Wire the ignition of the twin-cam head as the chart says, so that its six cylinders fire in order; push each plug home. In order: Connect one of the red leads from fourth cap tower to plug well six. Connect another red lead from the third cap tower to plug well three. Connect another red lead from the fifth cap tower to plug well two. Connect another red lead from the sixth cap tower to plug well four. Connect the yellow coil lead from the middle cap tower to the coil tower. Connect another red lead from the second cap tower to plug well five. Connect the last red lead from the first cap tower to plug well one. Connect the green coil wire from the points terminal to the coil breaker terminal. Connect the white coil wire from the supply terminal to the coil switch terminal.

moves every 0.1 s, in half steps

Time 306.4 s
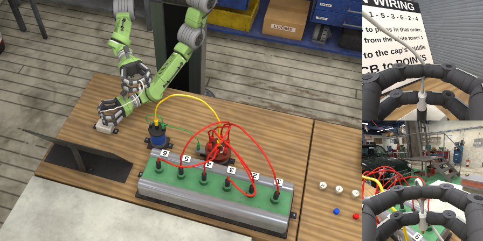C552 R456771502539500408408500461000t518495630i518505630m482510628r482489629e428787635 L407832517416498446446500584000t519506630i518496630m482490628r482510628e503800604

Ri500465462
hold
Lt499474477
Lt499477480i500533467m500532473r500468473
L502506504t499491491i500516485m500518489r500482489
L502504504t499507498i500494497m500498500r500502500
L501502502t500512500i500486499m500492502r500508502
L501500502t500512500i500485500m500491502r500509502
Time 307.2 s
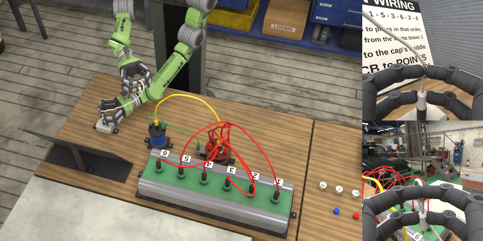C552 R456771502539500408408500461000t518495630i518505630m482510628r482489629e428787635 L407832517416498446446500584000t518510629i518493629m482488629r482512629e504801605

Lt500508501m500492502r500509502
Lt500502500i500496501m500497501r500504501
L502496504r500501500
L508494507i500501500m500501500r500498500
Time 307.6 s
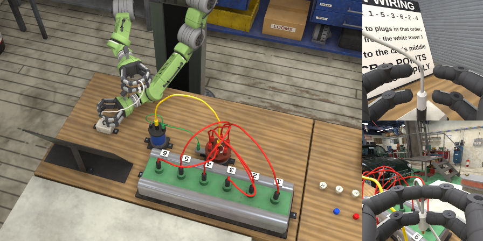C552 R456771502539500408408500461000t518495630i518505630m482510628r482489629e428787635 L407832517416498446446500584022t518519631i518480631m482480631r482520631e504801605

L517494512
L534492521
L551490533
L564494541
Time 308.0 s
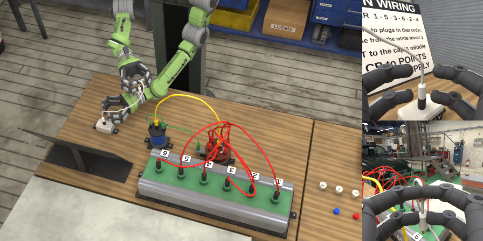C552 R456771502539500408408500461000t518495630i518505630m482510628r482489629e428787635 L414831521416499446446500584022t518519631i518481631m482481631r482518631e510803612

L573504543
R502502504 L582512538
R500506504 L589514529
R502520510499500498500 L596510516
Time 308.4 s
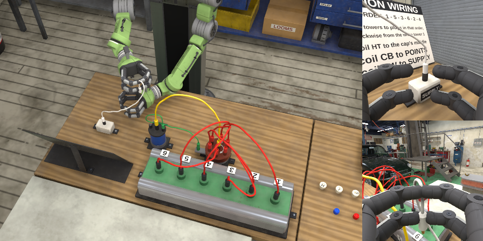C552 R456771502539500408408500461000t518495630i518505630m482510628r482489629e428788635 L431833529416499446446500584022t518519631i518481631m482481631r482518631e520805624

R503540516 L604500504
R506564522501500497500 L607492492
R510586522501500497500 L607490478
R516600519500500496500 L605492466
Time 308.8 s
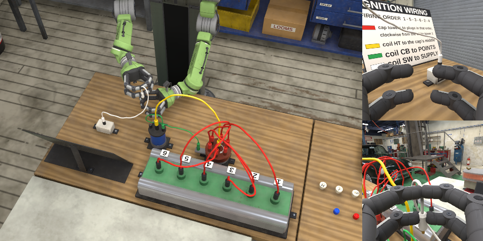C552 R457782505539500408408501461000t518495630i518505630m482510628r482489629e428793640 L451833528416499446446500584022t518519631i518481631m482481631r482518631e523805631

R521602517500500496500 L603492456
R521590508500500496500 L598492454
R518576496 L591492455
R511554481 L574494465
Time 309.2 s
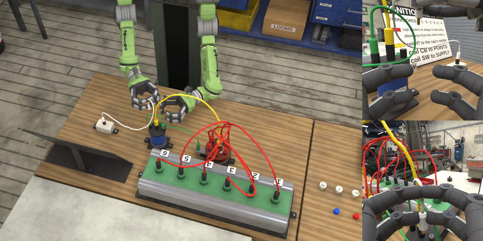C552 R462804507539499408408504461000t518495630i518505630m482510628r482489629e429800641 L475831518416498447446500584022t518519631i518481631m482481631r482518631e522805624

R504534467502500499500 L552494475
R498516463 L529494486
R496506469500500500500 L511496495
R497502484
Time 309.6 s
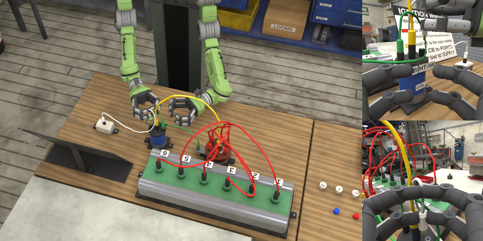C552 R462809499539499408408505461000t518495630i518505630m482510628r482489629e430801634 L482831515416498446446500584022t518519631i518481631m482481631r482518631e523805620

R498500496
R499500503
hold
hold
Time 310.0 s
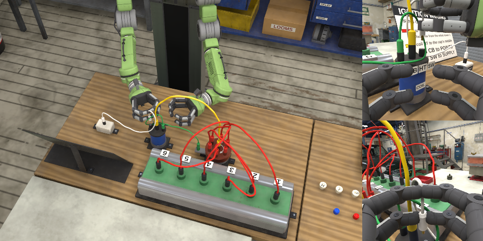C552 R462809498539499408408505461000t518495630i518505630m482510628r482489629e430800633 L482831515416498446446500584022t518519631i518481631m482481631r482518631e523805620

hold
hold
hold
L499498503
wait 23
R499504503497500504500
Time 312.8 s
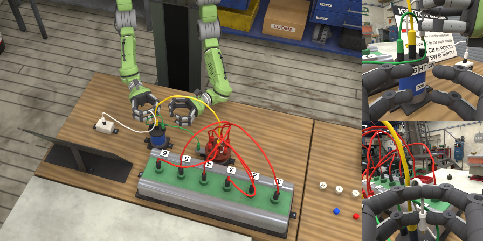C552 R462809498539499408408504461000t518495630i518505630m482510628r482489629e430800633 L482831515416498446446500584022t518519631i518481631m482481631r482518631e523805620

R497508504496500506500
R497510504498500505500
R499510503
R499512503
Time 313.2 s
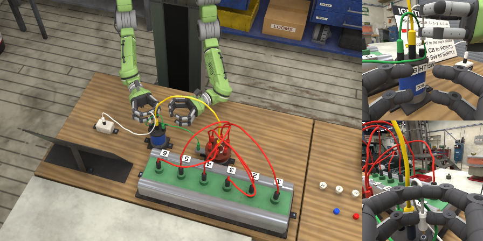C552 R462812498539499408408501461000t518495630i518505630m482510628r482489629e430801633 L482831515416498446446500584022t518519631i518481631m482481631r482518631e523805620

R499510503
R499510503
R500508500
R501508502
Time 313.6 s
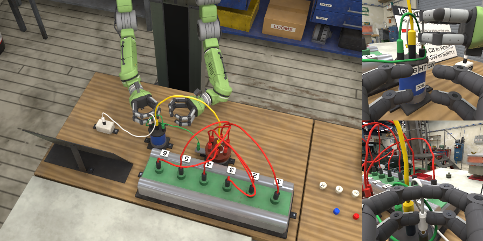C552 R462814498539499408408501461000t518495630i518505630m482510628r482489629e430801632 L482831515416498446446500584022t518519631i518481631m482481631r482518631e523805620

R499508503
R499506503
hold
hold
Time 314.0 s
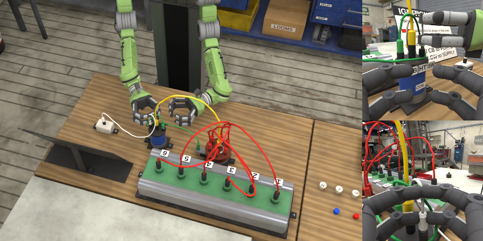C552 R462815498539499408408501461000t518495630i518505630m482510628r482490629e430801632 L482831515416498446446500584022t518519631i518481631m482481631r482518631e523805620

hold
hold
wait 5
R498512505
R497524508
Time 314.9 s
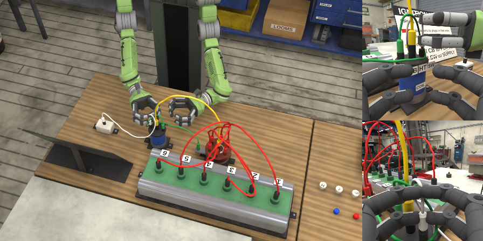C552 R462815498539499408408501461000t518495630i518505630m482510628r482490629e430801632 L482831515416498446446500584022t518519631i518481631m482481631r482518631e523805620

R498534510
R498538510
R496538511r500535466
R496536511
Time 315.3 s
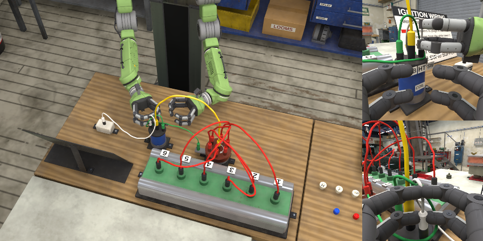C552 R462817499539497408408500461000t518495630i518505630m482510629r482490629e430801630 L482830515416498446446500584022t518519631i518481631m482481631r482518631e523804620

R497530508m500465466
R496522506
R498514505
R497508504
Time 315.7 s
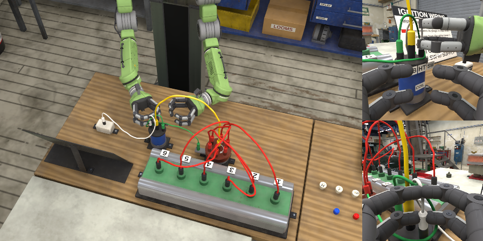C552 R462817498539498408408500461000t518495630i518505630m482510629r482490629e430801631 L482831515416498446446500584022t518519631i518481631m482481631r482518631e523805620

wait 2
Rm500465467
hold
Ri500466463r500534467 L499498503t500503500i500497500m500497500r500504500
R498506505t501517485i500473475m500472478r500527478 L509490509t500509500i500492500m500492500r500509500
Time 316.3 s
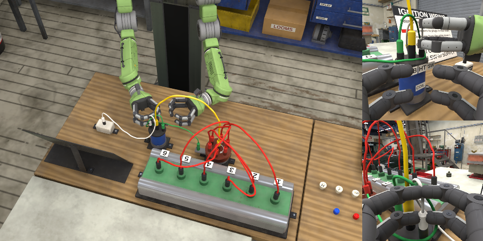C552 R462817498539499408408501461000t518495630i518505630m482510629r482490629e430801631 L482830515416498446446500584023t518519631i518481631m482481631r482519631e523805620

R498504505t500501496i500494493m500491494r500509494 L520482515t500514501i500486501m500486501r500514501
R498502505t500489500i500511500m500506501r500494501 L532470525
Rt500487500i500515500m500509501r500491501 L539464530t500506501i500493501
R499500503t500488502i500515502m500510502r500491502 L537468527m500497500
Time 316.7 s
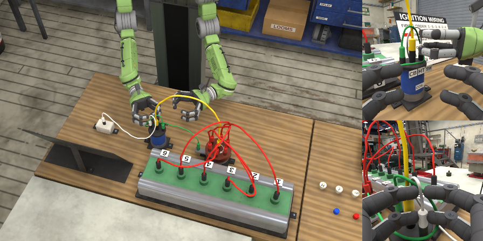C552 R462817499539499408408501461004t518489629i518509629m482512629r482487629e430802632 L487826519416499446446500584048t518532631i518469631m482469632r482531632e522805625

Rt500495501i500508501r500494501 L526474518
Ri500502500m500505501r500499500 L514486511
R498496505t500501500i500499500
R495496513t500501500 L499498503
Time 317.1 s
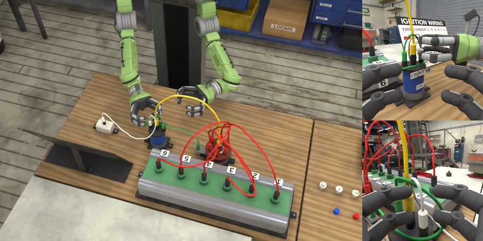C552 R462817499539499408408501461023t518480630i518520630m482521631r482481631e430802632 L492822522416498446446500584049t518533632i518468632m482467632r482532632e522804627

R490494525
R484490541m500499500
R477488555m500497500
R475498560498498501500
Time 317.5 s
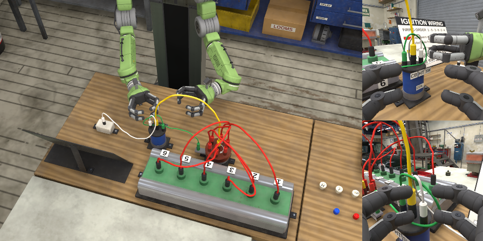C552 R459816507539499408408501461021t518481631i518519630m482521631r482481630e429803641 L492822522416498446446500584049t518533632i518468632m482467632r482532632e522804627

R477506555497494499500t500496500i500504500m500502500r500497500
R488500536499486498500t500491500i500509500m500508500r500491500
R498488519500480500500t500487502i500514502m500513501r500486502
R498470514498474501500m500511501
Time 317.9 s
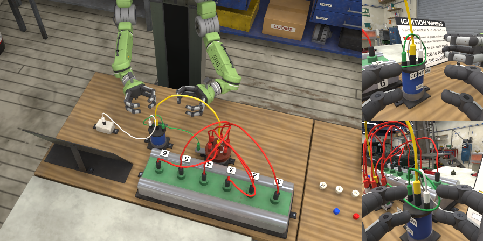C552 R456815515547499412412501453037t518473631i518526631m482526631r482474631e427804647 L492822522416498446446500584049t518533632i518468632m482467632r482532632e522804627

R493456523500472500500t500494501i500507501r500493501
R479456543500472500500
R466466558500476500500
R468476553499480498500
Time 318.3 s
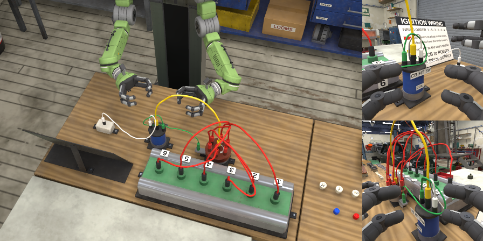C552 R452807523563499422422501437050t518467632i518533632m482533632r482467632e426803648 L492822522416498446446500584049t518533632i518468632m482467632r482532632e522804627

R476484538499486498500
R487492519
hold
hold
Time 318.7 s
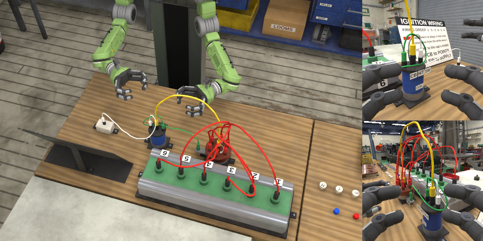C552 R449805528568499426426501432050t518467632i518533632m482533632r482467632e426803649 L492822522416498446446500584049t518533632i518468632m482467632r482532632e522804627

hold
R502500504
hold
hold
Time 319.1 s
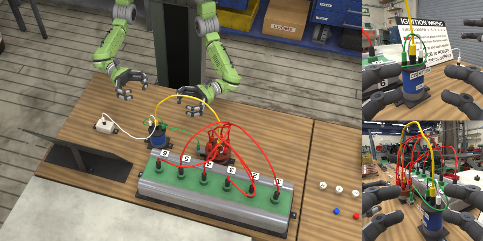C552 R449805528568499426426501432050t518467632i518533632m482533632r482467632e426803649 L492822522416498446446500584049t518533632i518468632m482467632r482532632e522804627

L502498504
hold
hold
hold
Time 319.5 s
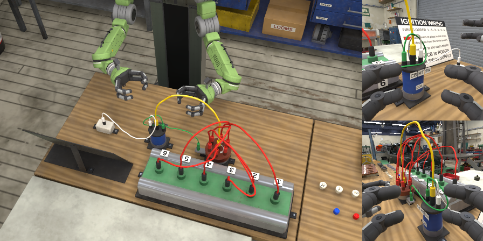C552 R449805528568499426426501432050t518467632i518533632m482533632r482467632e426803649 L493822522416498446446500584049t518533632i518468632m482467632r482532632e522804627

hold
hold
hold
hold
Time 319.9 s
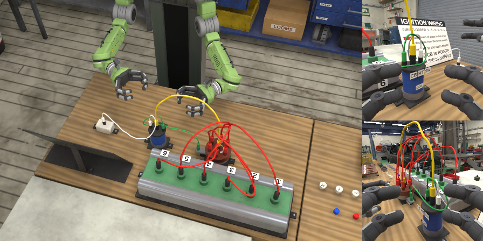C552 R449805528568499426426501432050t518467632i518533632m482533632r482467632e426803649 L492822522416498446446500584049t518533632i518468632m482467632r482532632e522804627

hold
hold
hold
hold
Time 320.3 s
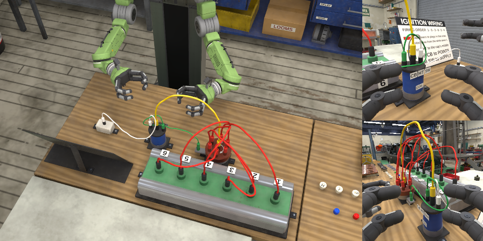C552 R449805528568499426426501432050t518467632i518533632m482533632r482467632e426803649 L492822522416498446446500584049t518533632i518468632m482467632r482532632e522804627

done
